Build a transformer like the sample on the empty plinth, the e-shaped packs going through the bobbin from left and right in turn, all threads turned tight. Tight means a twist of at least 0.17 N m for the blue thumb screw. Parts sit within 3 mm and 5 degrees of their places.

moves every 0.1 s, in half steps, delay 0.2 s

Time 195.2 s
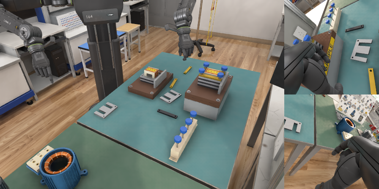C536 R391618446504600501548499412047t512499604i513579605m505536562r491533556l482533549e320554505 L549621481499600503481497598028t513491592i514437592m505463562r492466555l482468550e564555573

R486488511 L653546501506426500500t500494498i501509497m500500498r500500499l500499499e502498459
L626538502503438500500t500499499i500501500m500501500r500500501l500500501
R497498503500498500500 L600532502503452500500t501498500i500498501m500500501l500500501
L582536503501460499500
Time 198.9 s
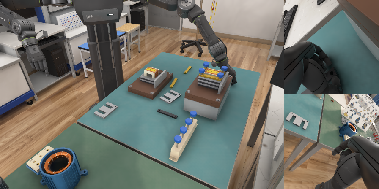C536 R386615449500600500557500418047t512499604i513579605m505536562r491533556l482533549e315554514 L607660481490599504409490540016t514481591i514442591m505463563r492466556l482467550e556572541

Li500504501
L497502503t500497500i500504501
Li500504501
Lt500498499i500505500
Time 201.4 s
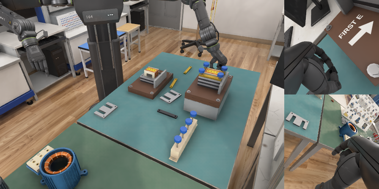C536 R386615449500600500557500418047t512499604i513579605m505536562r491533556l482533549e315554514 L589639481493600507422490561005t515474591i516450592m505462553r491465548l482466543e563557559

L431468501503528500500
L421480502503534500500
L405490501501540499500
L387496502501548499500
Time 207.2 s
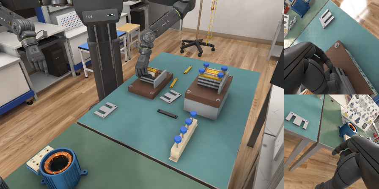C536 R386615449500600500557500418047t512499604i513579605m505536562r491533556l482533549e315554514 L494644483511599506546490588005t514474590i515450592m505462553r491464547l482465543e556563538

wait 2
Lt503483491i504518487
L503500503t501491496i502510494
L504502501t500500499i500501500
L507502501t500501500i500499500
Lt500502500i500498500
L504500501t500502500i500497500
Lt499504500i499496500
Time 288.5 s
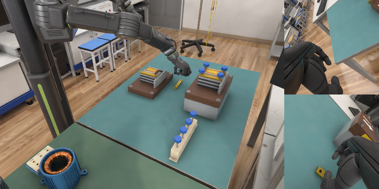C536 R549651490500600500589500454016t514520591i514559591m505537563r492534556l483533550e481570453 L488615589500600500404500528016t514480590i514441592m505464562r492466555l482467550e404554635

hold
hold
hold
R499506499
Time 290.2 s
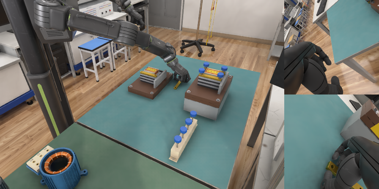C536 R549661490500600500587500451015t514520590i514559591m505537563r492534556l483533550e479579458 L487615589500600500404500528016t514480590i514441592m505464562r492466555l482467550e404554635

hold
Ri501496501
Ri500496501
Ri500496500
Rt500502500i500496500
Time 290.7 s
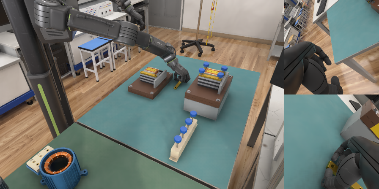C536 R549661490500600500587500451009t514524590i515555591m505537563r492534556l483533550e479578457 L488615589500600500404500528016t514480590i514441592m505464562r492466555l482467550e404554635

Rt500503500i500496501
Rt500503500i500496501
Rt500502499i500497499m500500499r500500499
Rt501510495i502491495m500500497r500500498l500500498
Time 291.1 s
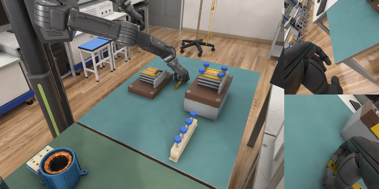C536 R549660490500600500587500451005t515526591i515551592m505537563r492534556l483533550e479578457 L488615589500600500404500528016t514480590i514441592m505464562r492466555l482467550e404554635

Rt502517490i503485490r500500497
Rt502518490i503484490m500500497l500500498
Rt502519489i503482489m500500497r500500498l500500498
R497502500r500500498
R497498500t502519489m500500497r500500498l500500498
R497492500r500500498
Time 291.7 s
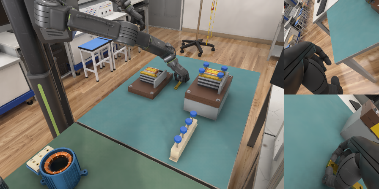C536 R549661490500600500587500451004t515527590i516550591m505537559r492534553l482533548e479579457 L487615589500600500404500528016t514480590i514441592m505464562r492466555l482467550e404554635

R499484499
R497472497m500500498r500500498l500501498
R494462497500496500500
R489454500500492500500
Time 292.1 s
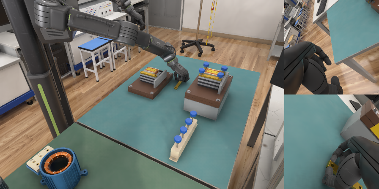C536 R549660490500600500587500451004t515527591i516550592m505537556r492533551l482533546e479578457 L488615589500600500404500528016t514480590i514441592m505464562r492466555l482467550e404554635

R479446501499482501500i504482487m500501498r500501498l500501498e510454459
R467434507500470503500e510438445
R458430508499462504500e507432439
R455434508499460504500e503440441
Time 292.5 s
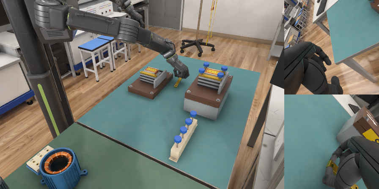C536 R548654490500600500589500455004t515527591i516550592m505537554r492534549l482535544e480573452 L488615589500600500404500528016t514480590i514441592m505464562r492466555l482467550e403554635

R456444507499462504500i504482487r499501500e499450448
R456456507500462506500e497460455
R452462508500456506500e495460455
R442466512500448506500
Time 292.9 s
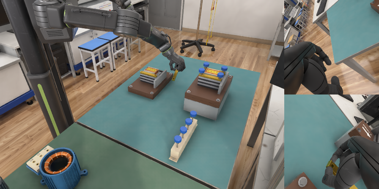C536 R541644492499600499596500473004t515527591i515550592m505538553r492535547l482535543e481563443 L488615589500600500404500528016t514480590i514441592m505464562r492466555l482467550e403554635

R433466515497438506500r500501499
R426468516497434506500
R424472516496430504500
R424476516496430504500e489466466
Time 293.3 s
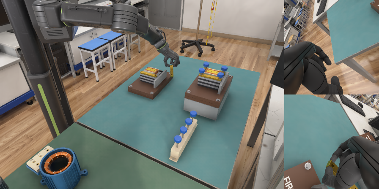C536 R533638494497600497600503499004t515527591i516550592m505538553r491535547l482535543e480557435 L488615589500600500404500528016t514480590i514441592m505464562r492466555l482467550e404553635

R424480516496430504500e489462472
R424484516496430504500e490464479
R424488516494430506500e492470483
R422492518496428504500e492486480
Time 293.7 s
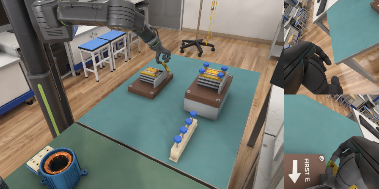C536 R522634497497600494593505536004t515527591i516550592m505538553r491536547l482535543e478552429 L488615589500600500404500528016t514480590i514441592m505464562r492466555l482467550e404554635

R426496516496432504500e493496482
R435500514496440501500
R448506507496452501500
R462512501497464500500
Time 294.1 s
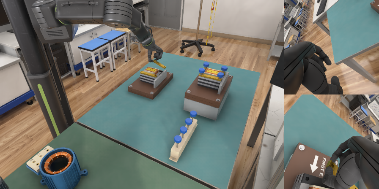C536 R510633500498599490573508568004t515527591i516550592m505538553r491536547l482535543e477548425 L488614589500600500404500528016t514480590i514441592m505464562r492466555l482467550e404554635

R475516494499476501500e497512491
R486520489499484501500e496524487
R493518487
hold
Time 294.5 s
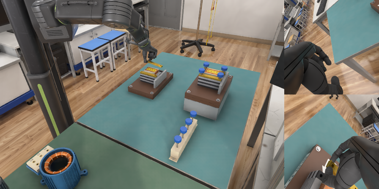C536 R503634501501599488555510583004t515527591i516550592m505538553r491536547l482535543e476549424 L488615589500600500404500528016t514480590i514441592m505464562r492466555l482467550e404553635

R499506496
hold
R499500499
hold
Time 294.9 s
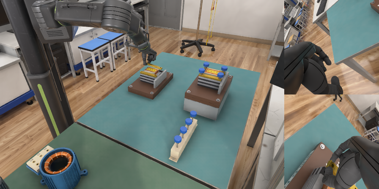C536 R503637499501599487552510585004t515527591i516550592m505538553r491536547l482535543e475552422 L488615589500600500404500528016t514480590i514441592m505464562r492466555l482467550e404554635

hold
R497502497499498496500
R497504497497498494500
R497508494494496491500
R497510494496498490500
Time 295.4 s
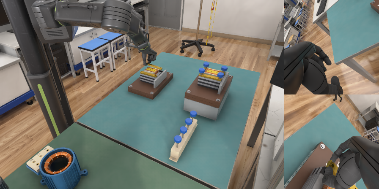C536 R503637499501599487552510585004t515527591i516550592m505538553r491536547l482535543e476552422 L488615589500600500404500528016t514480590i514441592m505464562r492466555l482467550e404554635

R497510494496500493500
R499506493497504494500
R499504493499506499500
R500504492499506499500
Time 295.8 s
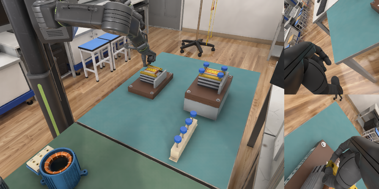C536 R503639499506599485552510585004t515527591i516550592m505538553r491536547l482535543e475554422 L488615589500600500404500528016t514480590i514441592m505464562r492466555l482467550e404554635

R499504493500508500500
R499504493
R499504493
R497504494
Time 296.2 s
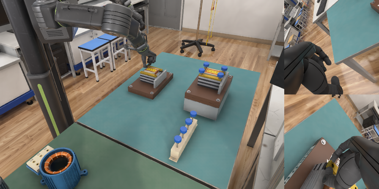C536 R503640498506599484555511583004t515527591i516550592m505538553r491536547l482535543e475555422 L488615589500600500404500528016t514480590i514441592m505464562r492466555l482467550e404554635

R497504494500502500500
R497502497
hold
hold
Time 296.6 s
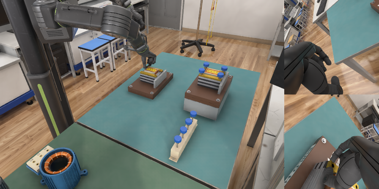C536 R503640497505599484556510582004t514527591i516550592m505538553r491536547l482535543e475556421 L488615589500600500404500528016t514480590i514441592m505464562r492466555l482467550e404554635

Rt503515492i503486490
Rt501505498i501495498
Rt500499500i501500500
Ri500501500
Rt500498500i500502500
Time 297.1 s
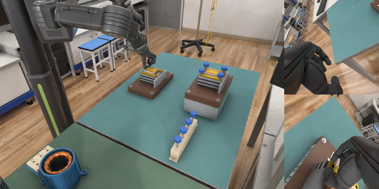C536 R503640497505599484556511582004t514527591i515550592m505538553r491536547l482535543e475556421 L488615589500600500404500528016t514480590i514441592m505464562r492466555l482467550e404554635

Rt500498499i499503500
Rt500494500i499507500m500500501r500499501l500500501
Ri499508500m500499505
Rt500498500i499505500m500498506r500499505l501498504
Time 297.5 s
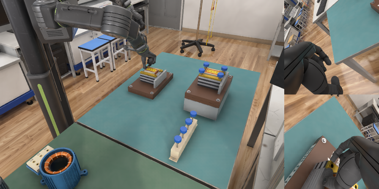C536 R503640497505599484556511582008t514524591i516551591m505538553r491536547l482535543e475556421 L488615589500600500404500528016t514480590i514441592m505464562r492466555l482467550e404554635

Ri499501500m500499506r500499504l501498505
Rm500500505
Rr500499503
R499498499l500500501
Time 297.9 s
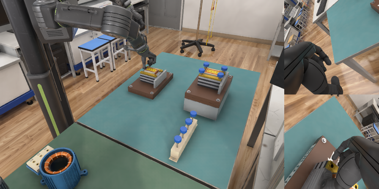C536 R503641497505599484556511582014t514520591i514558592m505536559r491534551l482533546e475556421 L488615589500600500404500528016t514480590i514441592m505464562r492466555l482467550e404554635

Rl500500501
Rm500500501r500500502l500500501
Rl500500501
R499496499
R497492500l500500501
R497486500
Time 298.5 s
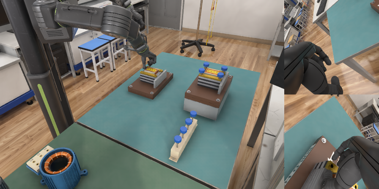C536 R503640497505599484556511582014t514521590i514558592m505536562r492533555l482533549e475556421 L488615589500600500404500528016t514480590i514441592m505464562r492466555l482467550e404554635

R496478501
R494470503501498499500
R493460504501494499500
R491452506500490500500
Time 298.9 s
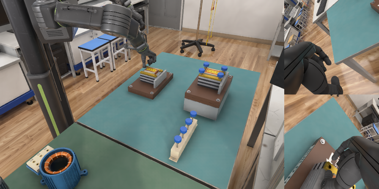C536 R503638497505599484556511582014t514521590i514558592m505536563r492533555l482533550e475555421 L488615589500600500404500528016t514480590i514441592m505464562r492466555l482467550e404554635

R491454506500490500500
R493464504500490500500
R496478501
hold
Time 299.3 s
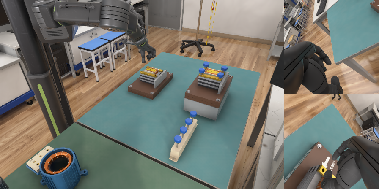C536 R502631498506599484552510585014t514521590i514558592m505536563r492533555l482533550e474550420 L488615589500600500404500528016t514480590i514441592m505464562r492466555l482467550e404554635

hold
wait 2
Rt501498503i499503504
Rt501490511i498513512
Rt501479514i498524513
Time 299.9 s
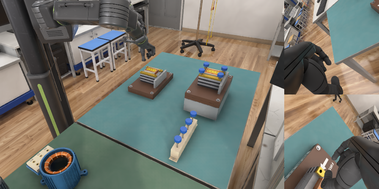C536 R501630499507599485551510586014t514521591i514558592m505536563r492533555l482533550e474548420 L488615589500600500404500528016t514480590i514441592m505464562r492466555l482467550e404554635

Rt501475509i500523507
Rt499480502i501516499
Rt498489499
Rt498494499
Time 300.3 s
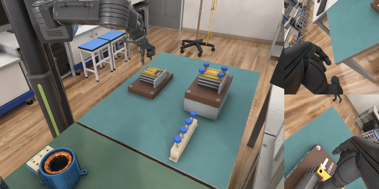C536 R501630499507599485551510586050t515498605i512584605m505536563r492533555l482533550e474548420 L488615589500600500404500528016t514480590i514441592m505464562r492466555l482467550e404554635

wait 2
R502498484500506500500t500502500i500498500e497494497
R504496465500512500500t500507501i500493500
R510494431501524501500t500512501i500490500
R516494400504534501500t500515501i500492499
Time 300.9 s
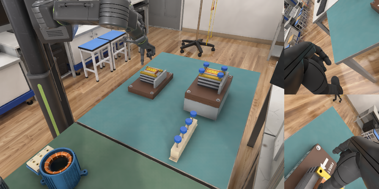C536 R502630498507599485551510585058t513490603i513584605m505536563r492533555l482533550e474548420 L488615589500600500404500528016t514480590i514441592m505464562r492466555l482467550e404554635

R522496377504542501500t500513500i500491499
R522496366506544500500t500512500i500490500e427520401
R525496352506550500500t500505500i500494500e416522400
R528498338506556500500t500516498i501484498m500500498r500501498l501500498
